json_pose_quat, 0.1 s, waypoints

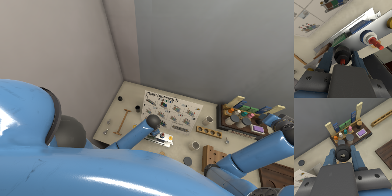R 471 -485 1224, 64 -30 -71, -42 -91 0, 41. L 315 51 943, 2 -1 -100, -71 -71 -1, 51. Base. Head 18 58. Camera 97 20 1753, 50 16 -85, 31 -95 0
{"right": {"position": [0.471, -0.485, 1.224], "rotation": [0.083, 0.904, -0.199, 0.370], "gripper": 0.041}, "left": {"position": [0.315, 0.051, 0.943], "rotation": [0.001, 0.924, -0.383, 0.010], "gripper": 0.051}, "base": [0.000, 0.000, 0.000], "head": [0.310, 1.017]}

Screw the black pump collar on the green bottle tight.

{"right": {"position": [0.470, -0.484, 1.224], "gripper": 0.033}, "left": {"position": [0.314, 0.051, 0.944], "rotation": [0.000, 0.924, -0.383, 0.007], "gripper": 0.035}, "base": [0.001, 0.000, 0.000], "head": [0.308, 1.017]}
